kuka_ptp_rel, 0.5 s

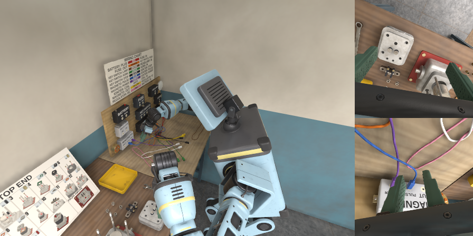R joints 118 38 -94 87 80 -63 27, 652 -177 89, 41 20 -89, -43 90 0, 29. L joints 131 75 -74 130 113 -110 60, 340 336 229, 0 0 -100, -1 100 0, 110. Torso joints 409. Base. Camera 225 748 870, 16 -84 -52, -98 -21 4

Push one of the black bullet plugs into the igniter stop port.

R: PTP_REL {A1 -2.27, A2 9.60, A3 4.11, A4 5.04, A5 17.43, A6 -2.04, A7 -43.40}
L: PTP_REL {A1 -0.21, A2 0.07, A3 -0.15, A4 0.06, A5 -0.19, A6 0.17, A7 -0.09}
SET_torso({t1 1.1})
